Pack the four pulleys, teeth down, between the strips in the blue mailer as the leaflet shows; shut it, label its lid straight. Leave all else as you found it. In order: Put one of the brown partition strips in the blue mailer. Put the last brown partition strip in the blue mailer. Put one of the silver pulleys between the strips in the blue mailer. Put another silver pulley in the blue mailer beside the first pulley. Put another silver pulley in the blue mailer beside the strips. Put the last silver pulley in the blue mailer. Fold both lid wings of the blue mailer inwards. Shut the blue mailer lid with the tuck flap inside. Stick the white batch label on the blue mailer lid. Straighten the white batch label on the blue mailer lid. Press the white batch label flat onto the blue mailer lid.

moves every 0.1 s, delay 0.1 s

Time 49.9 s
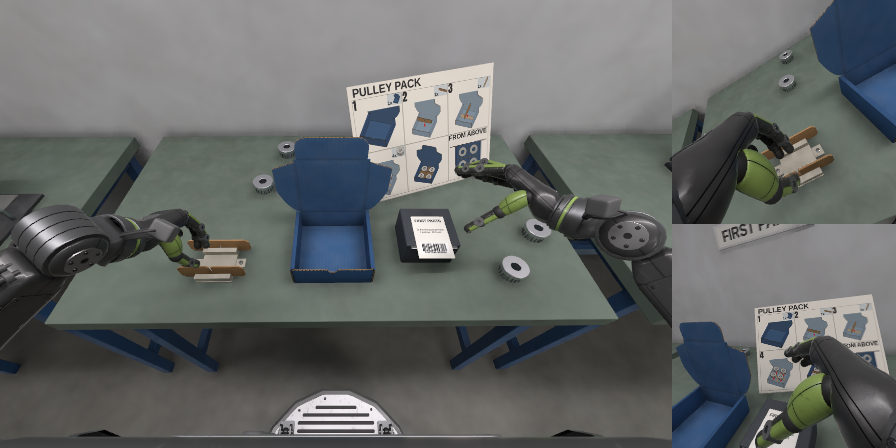C551 R562600338424560523501466594096t515488623i521606624m504606625r487607622l472604602e623595235 L435619321517598500500500400026t515474624i524434626m506433625r490460566l479461560e376593244 E500552

L501517500i500499500
L500505499
hold
hold
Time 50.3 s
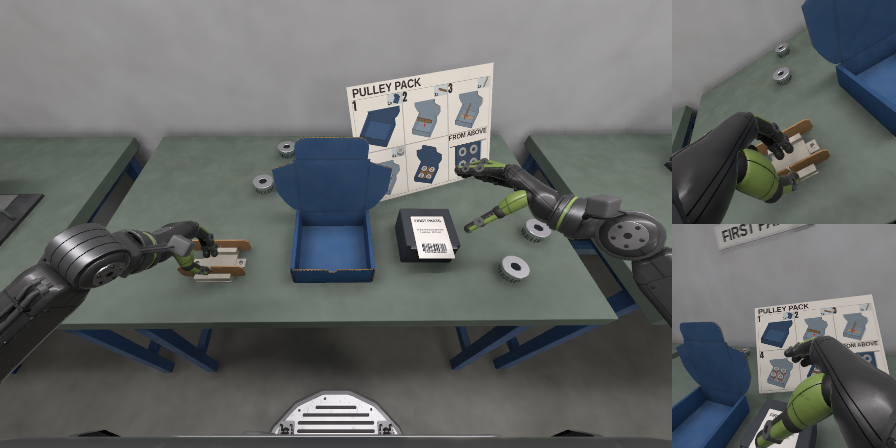C551 R562600338424560523501466594096t515488623i521606624m504606625r487607622l472604602e623595235 L436626322517599500500500400024t515473624i524433626m506434625r490460566l479461560e378597241 E500552

hold
hold
L498499500
hold
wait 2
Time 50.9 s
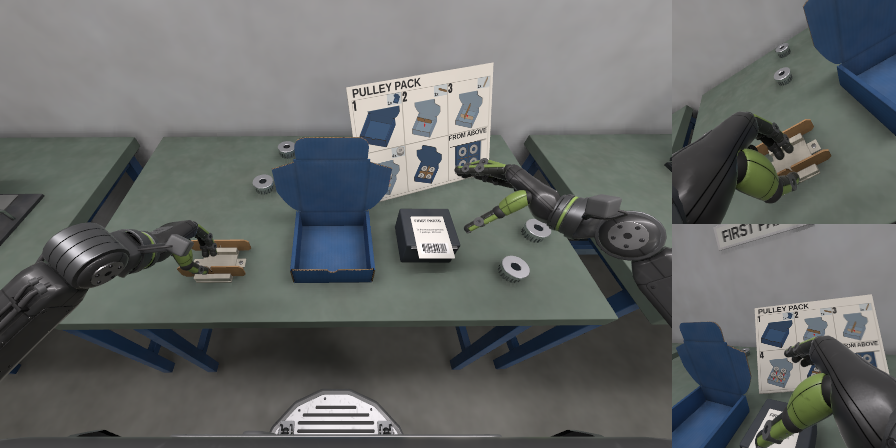C551 R562600338424560523501466594096t515488623i521606624m504606625r487607622l472604602e623595235 L435626322517599500500500400024t515473624i524433626m506434625r490460566l479461560e378597241 E500552

L502510504
L504519508
L504520507
L502517504
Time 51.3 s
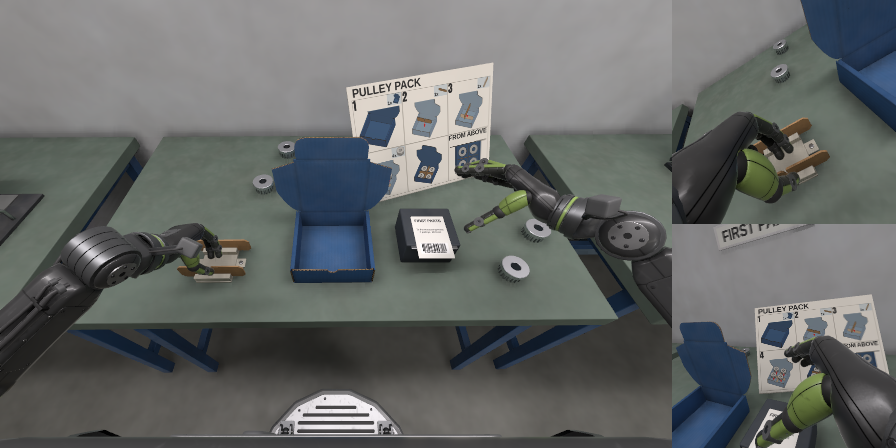C551 R562600338424560523501466594096t515488623i521606624m504606625r487607622l472604602e623595235 L436631324517598500500500400024t515473624i524433626m506434625r490460566l479461560e380600242 E500552

L500516501
L500514499
L500509498
L500502499
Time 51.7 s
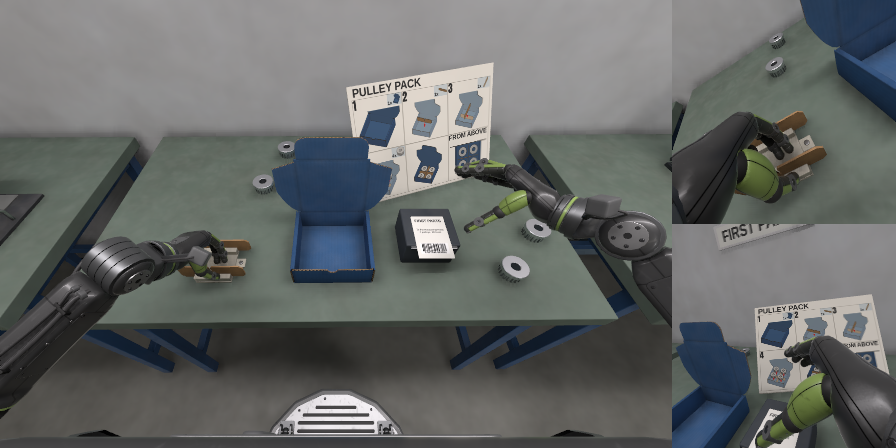C551 R562600338424560523501466594096t515488623i521606624m504606625r487607622l472604602e623595235 L437638325517598500500500400024t515473624i524433626m506434625r490460566l479461560e382603240 E500552

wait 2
Lt500495500i500506500m500505500
hold
Lt500495500i500506500m500505500
Lt500495500i500506500m500505500
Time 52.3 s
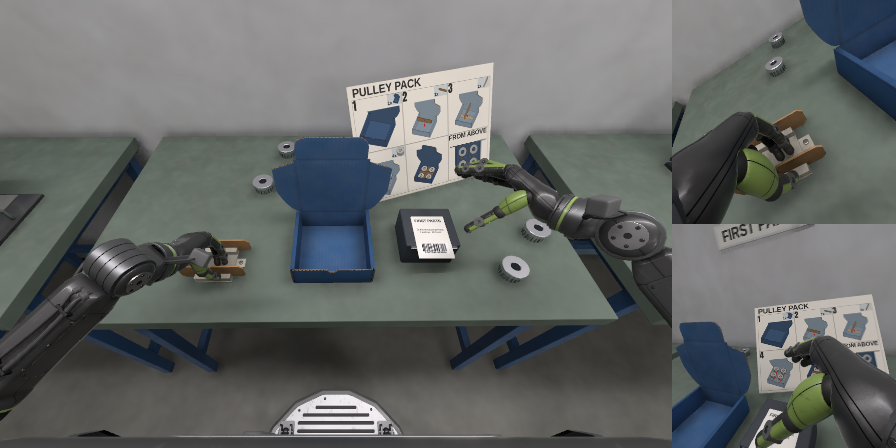C551 R562600338424560523501466594096t515488623i521606624m504606625r487607622l472604602e623595235 L437638325517598500500500400017t515470624i524438626m506437625r490460566l479461560e382603240 E500552

Lt500496500i500506500m500505500
Lt500496500i500506500m500505500
Lt500495500i500506500m500505500
Lt500495500i500505500m500505500
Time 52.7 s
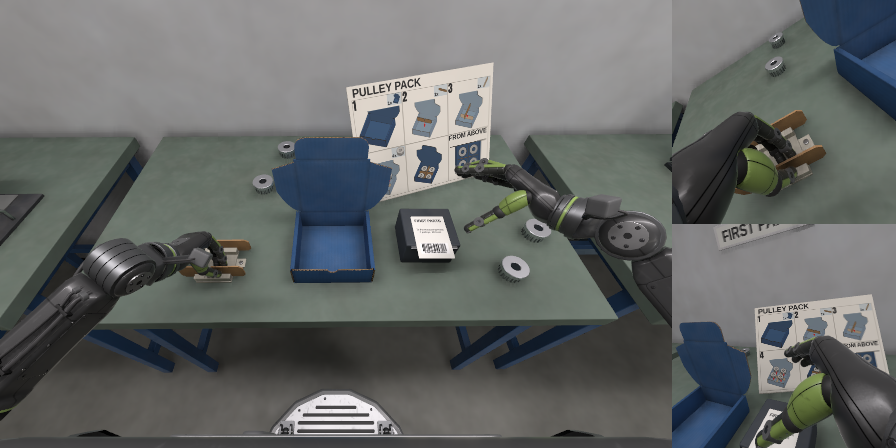C551 R562600338424560523501466594096t515488623i521606624m504606625r487607622l472604602e623595235 L437638325517598500500500400006t515465624i524444626m506443626r490460566l479461560e382603240 E500552

Lt500495500m500505500
Lt500496498i499504498m500502498
Lt501487495i498508497m500505497r500500498l500499498
Lt502479491i497511495m499508495r500500497l501500497
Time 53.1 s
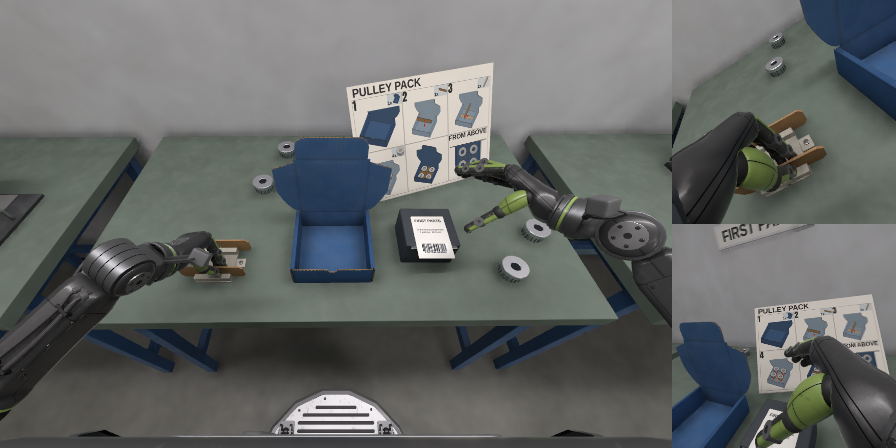C551 R562600338424560523501466594096t515488623i521606624m504606625r487607622l472604602e623595235 L437638325517598500500500400000t515462625i524448626m506447626r490460566l479461560e382603240 E500552

Lt502477490i497512495m499509495l501500497
Lm499510495r500500497l501499497
Li496512495r500500497l501500497
Ll500500498
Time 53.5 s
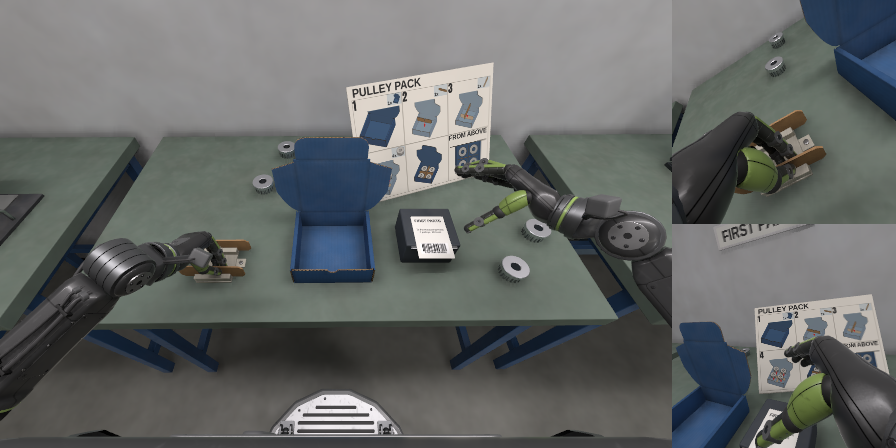C551 R562600338424560523501466594096t515488623i521606624m504606625r487607622l472604602e623595235 L437638325517599500500500400000t515461624i525448626m505447625r490460563l479461556e382603240 E500552

Lr500500497l500500498
L500492499
L500479499i497513494r500499497l500499498
L501467500
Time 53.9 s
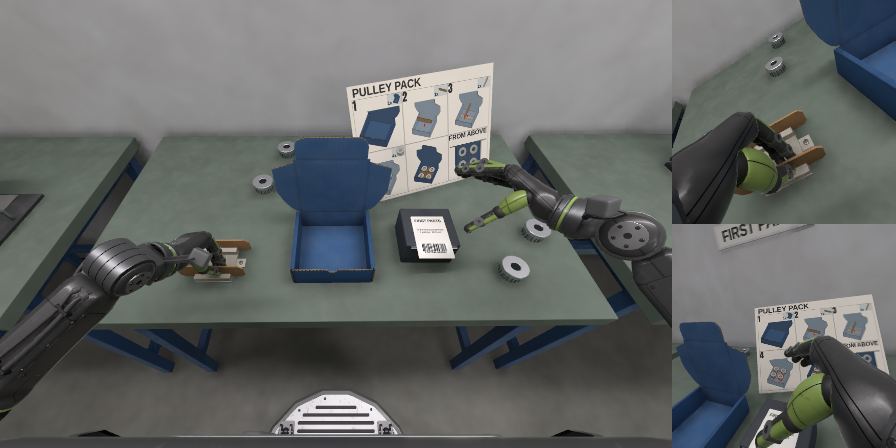C551 R562600338424560523501466594096t515488623i521606624m504606625r487607622l472604602e623595235 L437637325517598500500500400000t515460624i523448626m506448625r490460559l479460554e382603240 E500552

L502460500
L511461502i497512495r500499498l500499499
L526470506
L540482509
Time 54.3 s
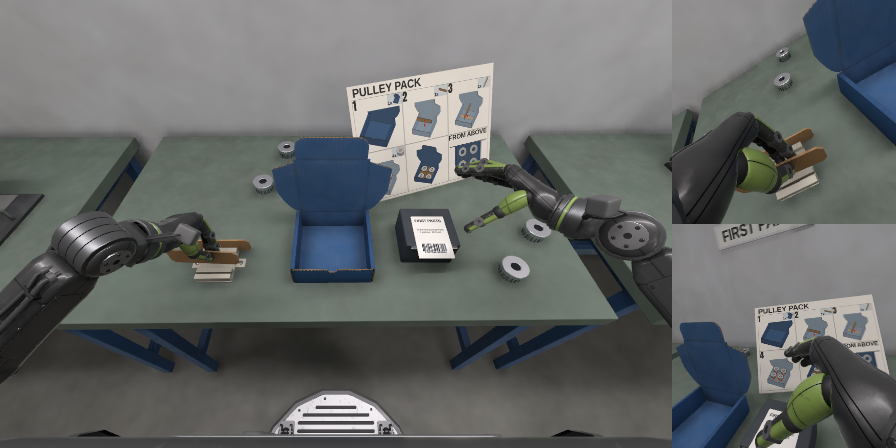C551 R562600339424560523501466594096t515488623i521606624m504606625r487607622l472604602e623595235 L439622325517599501500500400000t515460624i524449625m506447625r490459557l478459552e381600248 E500552

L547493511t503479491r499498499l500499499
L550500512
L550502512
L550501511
